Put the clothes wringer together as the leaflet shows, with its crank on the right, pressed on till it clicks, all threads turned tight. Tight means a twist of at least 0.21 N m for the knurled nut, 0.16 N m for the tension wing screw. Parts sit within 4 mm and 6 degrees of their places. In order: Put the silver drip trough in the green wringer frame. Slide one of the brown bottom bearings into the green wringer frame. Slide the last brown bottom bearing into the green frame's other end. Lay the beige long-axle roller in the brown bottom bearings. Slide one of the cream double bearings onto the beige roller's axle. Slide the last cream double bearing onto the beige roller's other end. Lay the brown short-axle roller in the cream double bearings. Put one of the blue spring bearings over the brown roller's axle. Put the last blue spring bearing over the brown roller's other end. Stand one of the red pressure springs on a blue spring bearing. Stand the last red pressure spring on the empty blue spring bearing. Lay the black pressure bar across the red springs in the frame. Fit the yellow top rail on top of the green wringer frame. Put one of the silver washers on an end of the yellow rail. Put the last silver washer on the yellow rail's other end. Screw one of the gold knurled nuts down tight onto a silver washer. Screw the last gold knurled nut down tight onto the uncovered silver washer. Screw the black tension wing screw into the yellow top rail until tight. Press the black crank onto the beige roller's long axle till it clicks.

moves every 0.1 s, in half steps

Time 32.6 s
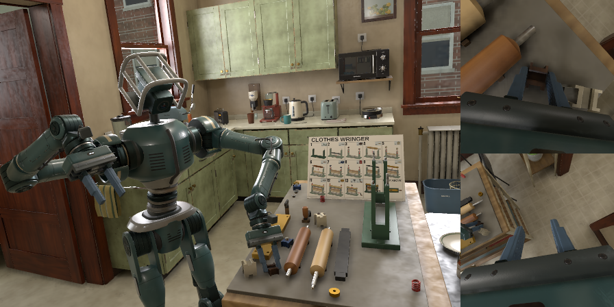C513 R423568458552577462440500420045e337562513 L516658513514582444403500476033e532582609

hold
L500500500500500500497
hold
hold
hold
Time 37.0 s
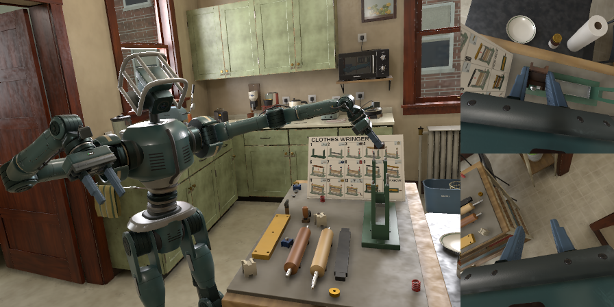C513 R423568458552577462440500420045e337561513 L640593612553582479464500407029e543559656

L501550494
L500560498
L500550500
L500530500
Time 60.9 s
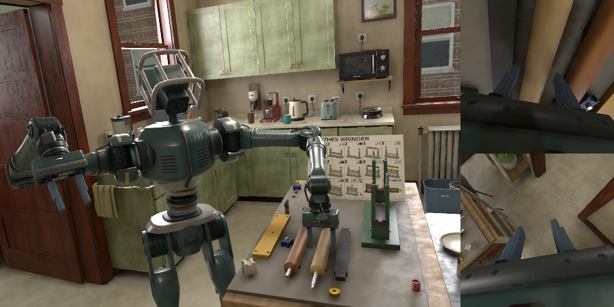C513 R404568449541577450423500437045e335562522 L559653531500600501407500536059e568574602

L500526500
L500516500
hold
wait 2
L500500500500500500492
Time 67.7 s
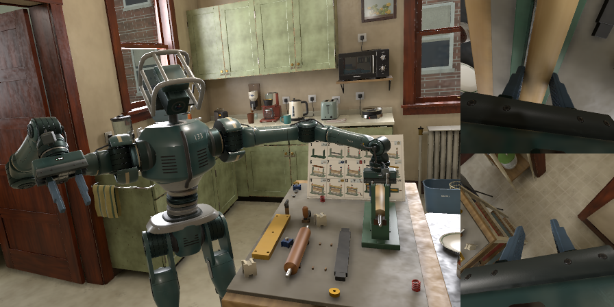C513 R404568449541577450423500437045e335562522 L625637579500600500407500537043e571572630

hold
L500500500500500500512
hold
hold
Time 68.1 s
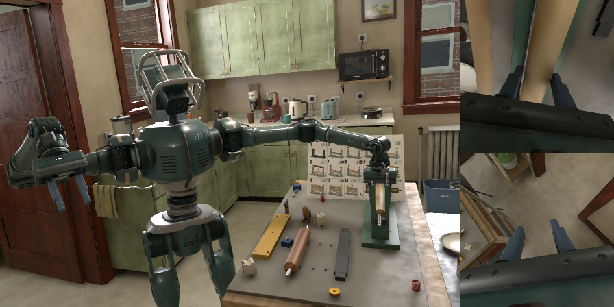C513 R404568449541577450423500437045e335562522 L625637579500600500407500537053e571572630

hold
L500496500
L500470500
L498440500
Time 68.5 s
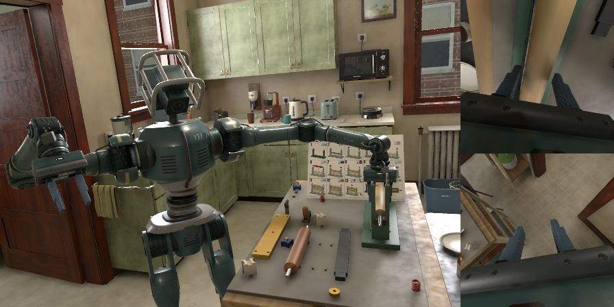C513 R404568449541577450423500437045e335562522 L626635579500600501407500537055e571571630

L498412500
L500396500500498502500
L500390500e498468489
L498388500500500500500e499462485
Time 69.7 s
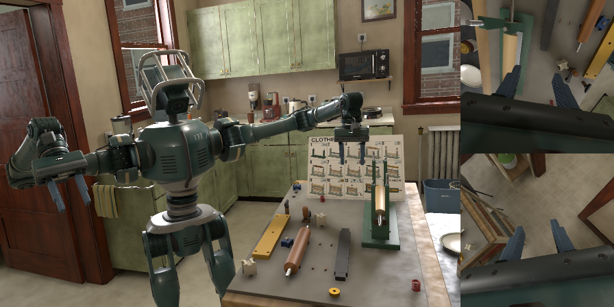C513 R404568449541577450423500437045e335562522 L593593562498600500408499540055e570561630

L375530437494524515500e501496478
L375538437491530520500
L377542440489534522500
L377548440488538524500
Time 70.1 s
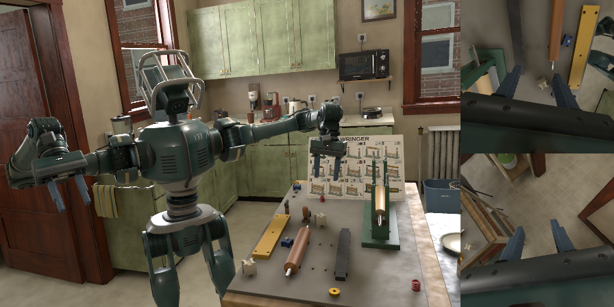C513 R404568449541577450423500437045e335562522 L566600549486599496419491558055e571561625

L377548438486538525500
L377548438484538525500
L377548440480538524500e497512452
L379548440478538524500e495516445
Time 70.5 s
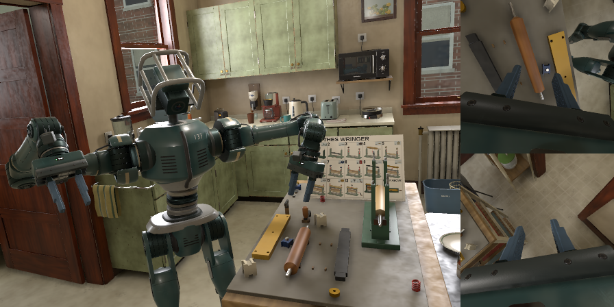C513 R404568449541577450423500437045e335562522 L540610536467594492442486580055e570564615

L379548440478536522500e491522436
L380550441478534522500e487526433
L386554444479530518500
L395560448480524516500
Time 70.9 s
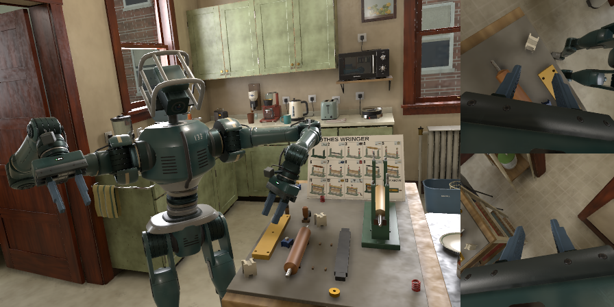C513 R404568449541577450423500437045e335562522 L517619526453588489463492593055e568569601

L408566454485518513500
L423566461487512509500
L445552471492506506500
L467534484495502503500
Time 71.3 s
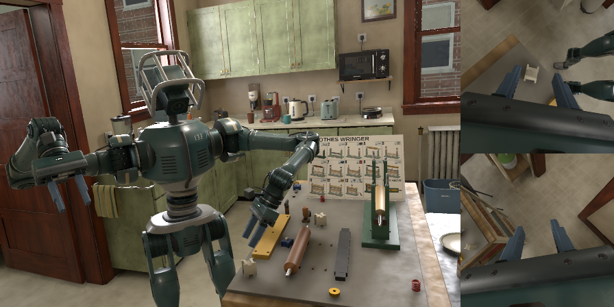C513 R404568449541577450423500437045e335562522 L498634516445582487475499597055e563577589

L485518492
hold
hold
hold
hold
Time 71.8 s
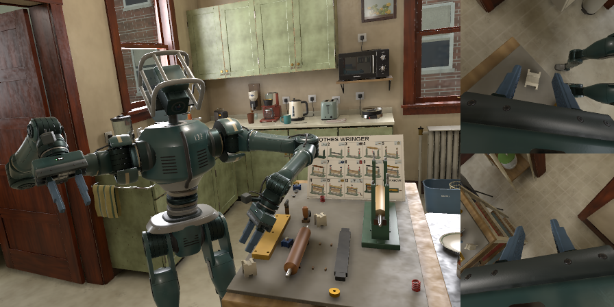C513 R404568449541577450423500437045e335562522 L496636515445582486476500597055e562579588

L500518500500502500492
L502536500
L504548499500502500494
L504550499500502500500
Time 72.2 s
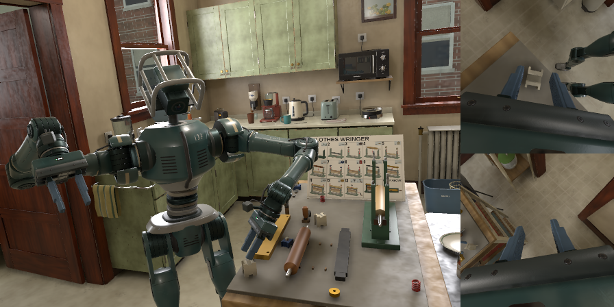C513 R404568449541577450423500437045e335562522 L496644515444582487477500597045e562582587

L502546500
L502536500
L500524500
L500514500
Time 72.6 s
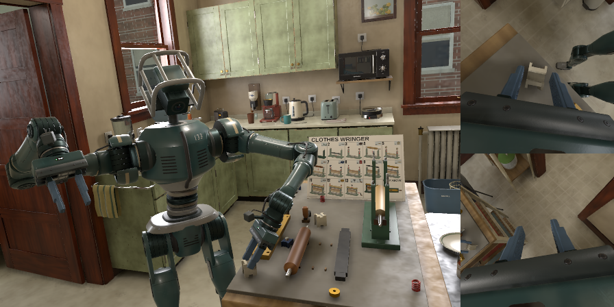C513 R404568449541577450423500437045e335562522 L496651515444582487477500597045e561586587

L500508500
hold
hold
hold
L500498500500502500497
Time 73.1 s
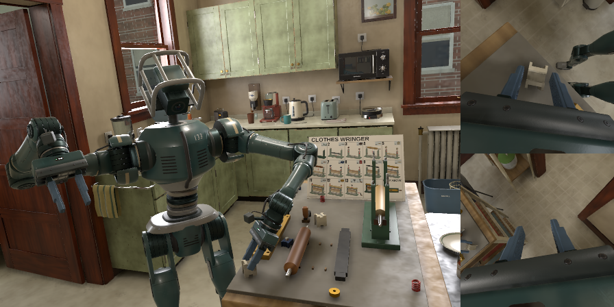C513 R404568449541577450423500437045e335562522 L496651515444582487478500597045e560586587

L500500500500502500496
L500500500
L500500500500500500497
hold
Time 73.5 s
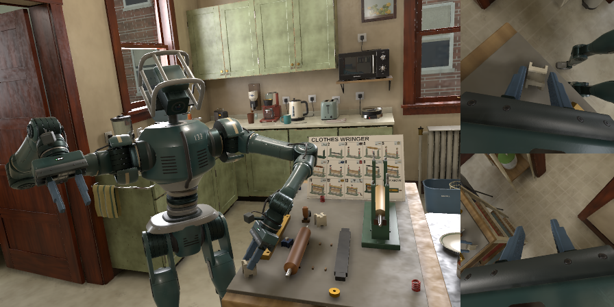C513 R404568449541577450423500437045e335562522 L496651515444582488478500598038e560586586

L500500500500500500497
hold
L500500500500500500497
hold
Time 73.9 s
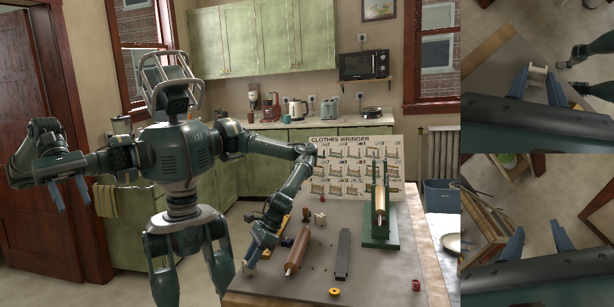C513 R404568449541577450423500437045e335562522 L496651515444582487478500598032e560586586

L500500500500500500497
hold
L500500500500500500497
hold
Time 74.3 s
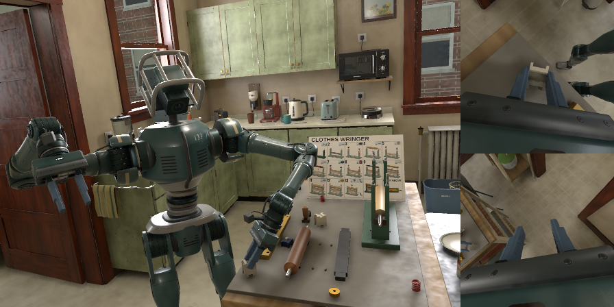C513 R404568449541577450423500437045e335562522 L496651515444582487478500598029e560586586

hold
L500492500500500500496
L500480502500498500508
L508456502502496500500e509470506
L522430503505492497500
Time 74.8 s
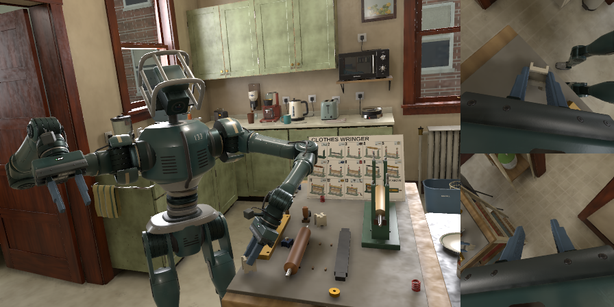C513 R404568449541577450423500437045e335562522 L497647515444582487477500597029e561583587

L538420503510478492500
L557434503518454486500
L567450504521438482500
L567460506519434482500
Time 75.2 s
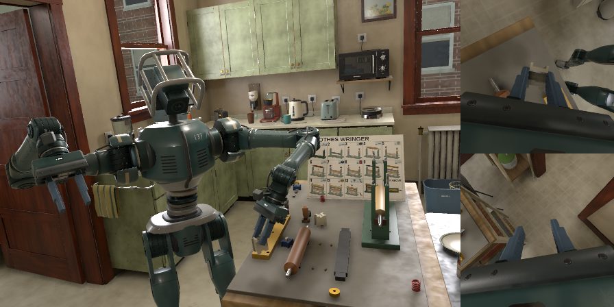C513 R404568449541577450423500437045e335562522 L508632516458589482448493585029e565572593

L567464506517432481500
L567464504514430483500
L565464503510428486500e505458524
L565462505506428485500e503460521
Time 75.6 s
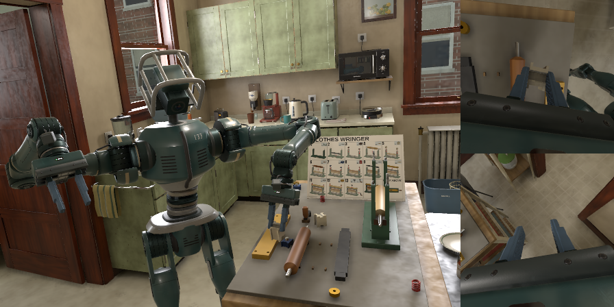C513 R404568449541577450423500437045e335562522 L523624517481595475412495547029e566562598

L570462506501430486500e503466523
L576466508496434489500
L572476507496450491500
L554486505499474496500
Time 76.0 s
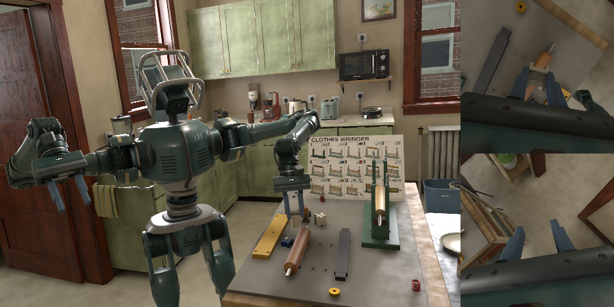C513 R404568449541577450423500437045e335562522 L539617518503595470400504502029e567557603

L530496503500490498500
L512498501
L502500500
hold
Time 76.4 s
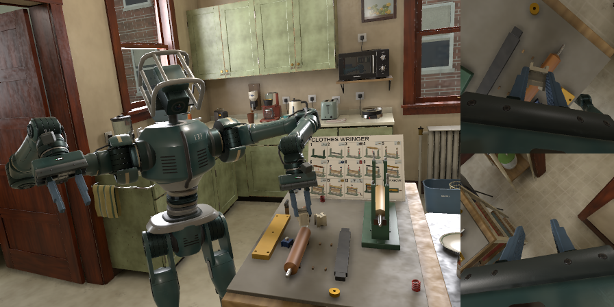C513 R404568449541577450423500437045e335562522 L543616519505595471400504497029e568557605

hold
hold
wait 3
B496500505
B486499518
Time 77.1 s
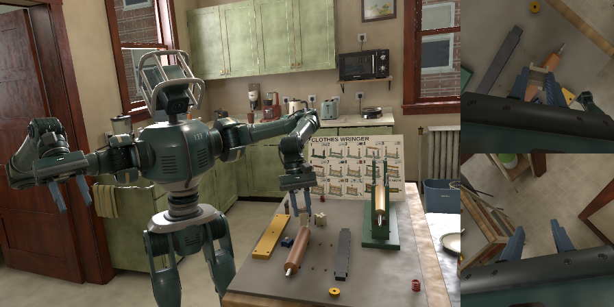C513 R406569449541577451423500436045e335562522 L543617521505596471400504496029e567557606

L500500502 B473497535
B461496550
B453495559
B453495560
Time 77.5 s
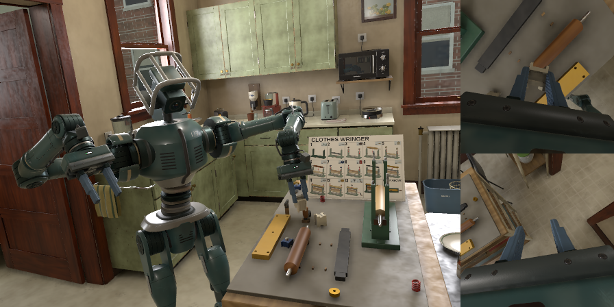C513 R420568459547577457432500426045e340562522 L547617548509595472402504483029e559557637

B458496553
B468497541
B482498524
hold
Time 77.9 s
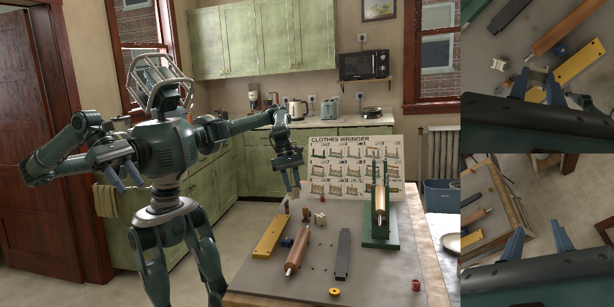C513 R431568472553577463443500418045e345562523 L546616577513595473405504470029e547558665

hold
L503502497
hold
hold
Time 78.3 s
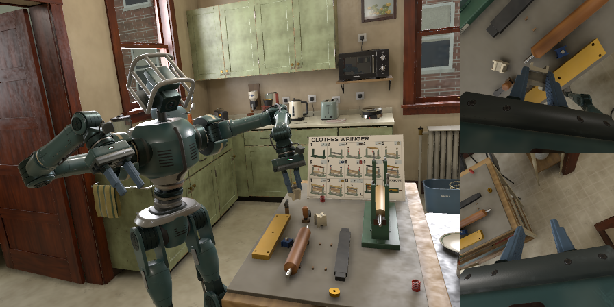C513 R431568471553577463442500418045e345562523 L546617575513595473405504471029e547557664

hold
hold
hold
hold
L520474509500496500500
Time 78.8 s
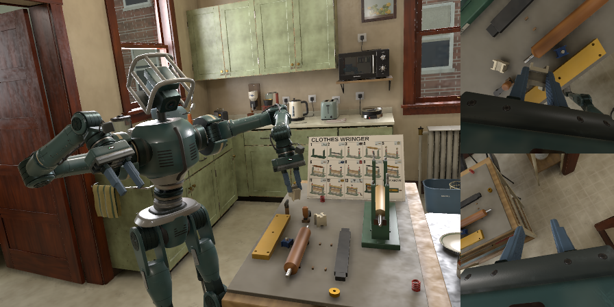C513 R431568471553577463442500418045e345562523 L546617575513595473405504471029e547557665

L547448519499492498500
L573432530497484497500
L592430538497476495500
L607436542496470493500
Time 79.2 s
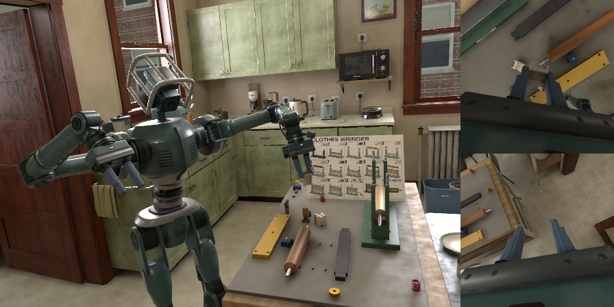C513 R431568471553577463442500418045e345562523 L561603581518595473409506460029e546555671

L613446543494466492500
L616452546494464490500e495492519
L616454548492462490500e495486513
L616454548490462489500
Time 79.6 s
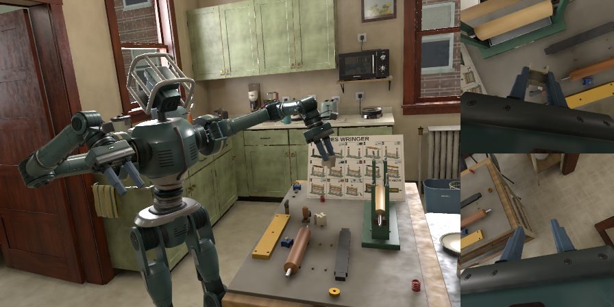C513 R431568471553577463442500418045e345562523 L586592591531592475423508436029e545554675

L616454546490464491500
L615456546488464491500
L615458546486464489500
L615466546486468489500
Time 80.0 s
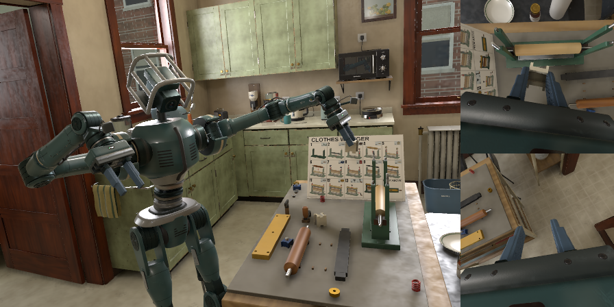C513 R431568471553577463442500418045e345562523 L612583602543587477444506417029e545553674

L613480543488470491500
L606500540490476491500
L593516534492482492500
L568518526495488495500
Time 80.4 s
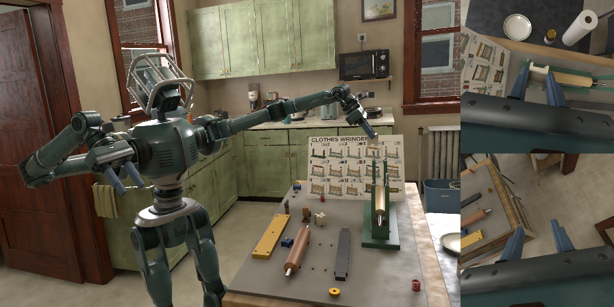C513 R431568471553577463442500418045e345562523 L635582611552583479461501408029e546554665

L540516514497494497500
L518508504
hold
hold
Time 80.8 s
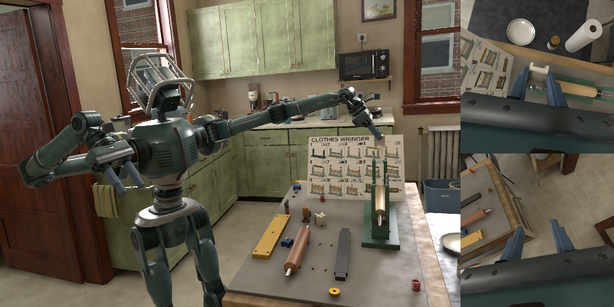C513 R431568471553577463442500418045e345562523 L640584613553582479463500407029e547555660

hold
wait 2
L500500498
hold
hold
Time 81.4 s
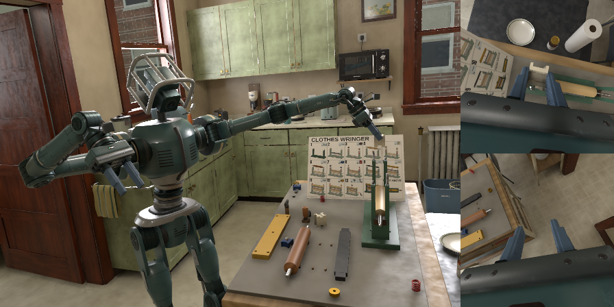C513 R431568471553577463442500418045e345562523 L640584613553582479463500407029e547555660

hold
L500508498
L499520498501498502500
L499538498
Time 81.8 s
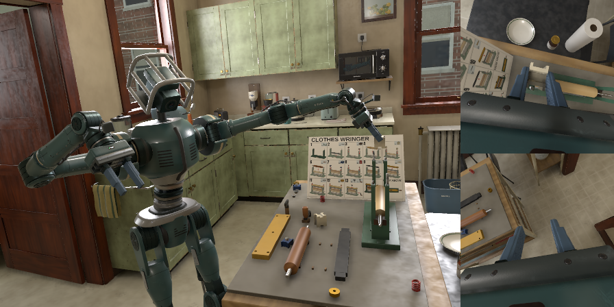C513 R431568471553577463442500418045e345562523 L640586612553582479464500407029e547556660

L500550498
L502550500
L500542500
L498530500
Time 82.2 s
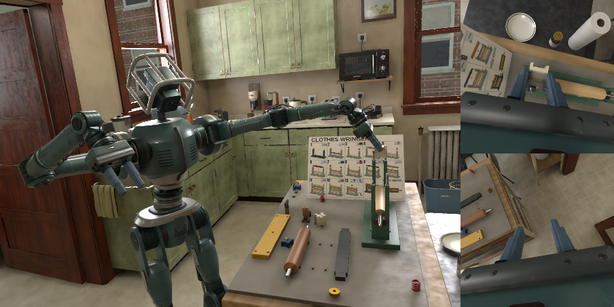C513 R432568471553577463442500418045e345562523 L640596612553583480464500407029e548560662

L500518500
L500510500
L500506500
hold
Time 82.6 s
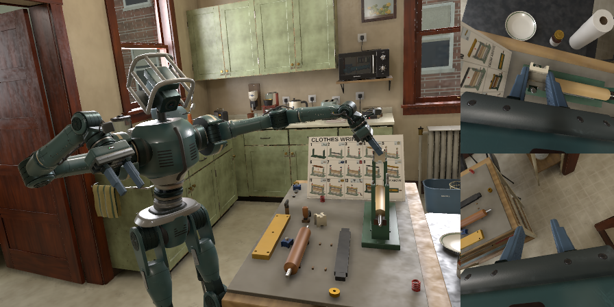C513 R431568471553577463442500418045e345562523 L640599612553583480464500407029e548561663

hold
hold
hold
L500512500
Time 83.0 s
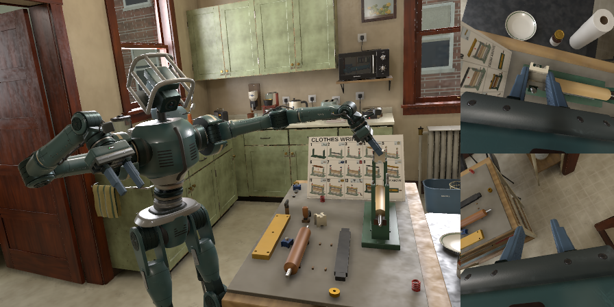C513 R431568471553577463442500418045e345562523 L640599612553583480464500407029e548561663

L500524500
L500534498
L500540498
L500544498e501510502
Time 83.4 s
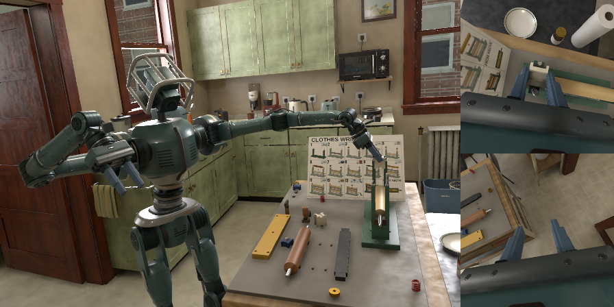C513 R431568471553577463442500418045e345562523 L640607612553583480464500407029e548564664

L500542498499500496500
L502524499494500482500
L502510499489500469500
L502502499485500459500
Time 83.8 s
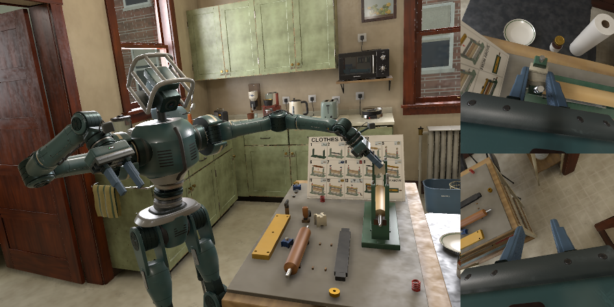C513 R431568471553577463442500418045e345562523 L640612612565572476465501407029e548566673

L503500497483502457500
L503500497483502459500
L501506496485502461500
L501532496490500475500
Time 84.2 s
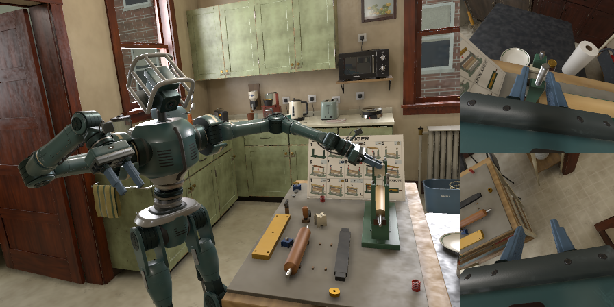C513 R431568471553577463442500418045e345562523 L641613612583547468464501407029e546570684

L501560496
L501566496
L501554496
L499534496
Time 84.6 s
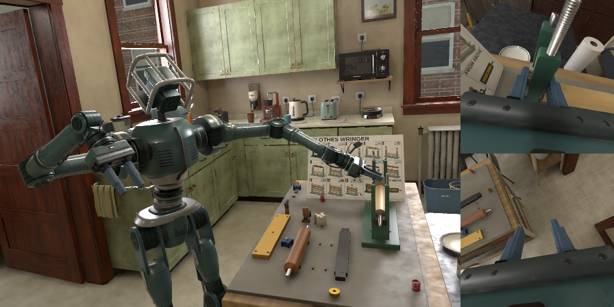C513 R431568471553577463442500418045e345562523 L641626612583545468464501407029e546575682

L499516496
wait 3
L500500500
hold
hold
L500500498
L500500500500500500500
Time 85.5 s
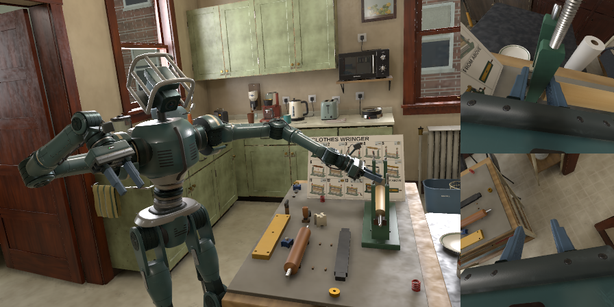C513 R431568471552577463442500418045e345562523 L641627612583545468464500407029e546576682

hold
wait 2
L500500500500500500516
hold
hold
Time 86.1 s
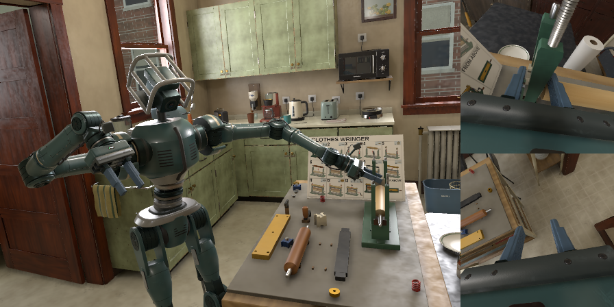C513 R431568471553577463442500418045e345562523 L640627612583545467464500407043e546576682

hold
L501492502
L502466500
L502436499501500502500
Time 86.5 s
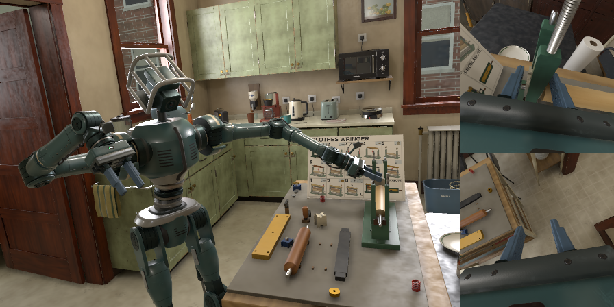C513 R432568471552577463442500418045e345562523 L641625612583545468464500407045e546575682

L500410498504500507500
L500398500506498516500
L502408500511498529500
L502422500517500541500
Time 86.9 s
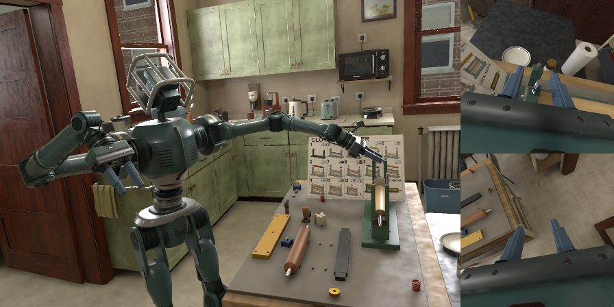C513 R431568471553577463442500418045e345562523 L641603612577557471465501406045e546567682

L497432497517502543500
L493438496516506535500
L496444499515508524500
L498444501516506520500
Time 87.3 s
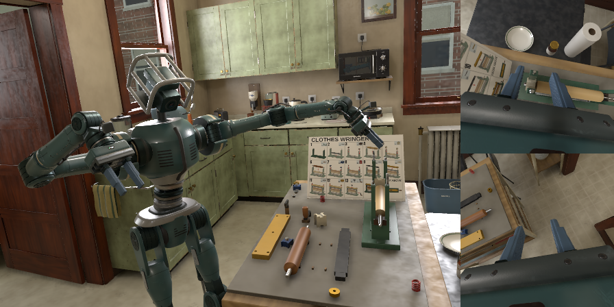C513 R431568471552577463442500418045e345562523 L640589612559578477461502408045e547558667

L490454500519514517500
L468478488530536511500
L448506484540556503500
L437528481543566502500
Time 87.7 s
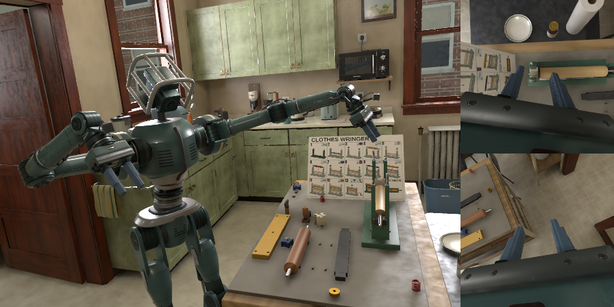C513 R431568471552577463442500418045e345562523 L634584609546587482438517423045e546554659

L432544482540568503500
L431548478538570505500
L432548476535572506500
L432546476533572508500
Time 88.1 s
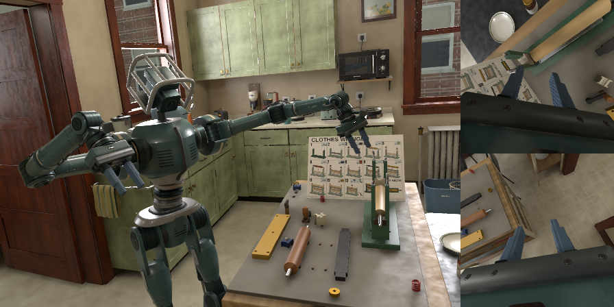C513 R431568471553577463442500418045e345562523 L619593605535593486409531472045e547556665

L431546478531572507500
L429546477529574509500
L429546477526574510500
L432544476524574510500
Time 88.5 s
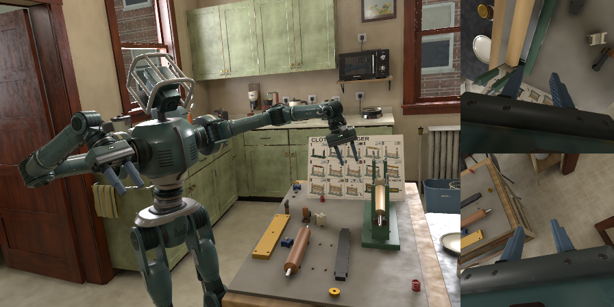C513 R431568471553577463442500418045e345562523 L605602601524597491407526524045e547558666

L432544476522576511500
L429548477520576513500
L427554477516576512500
L426566474513576513500
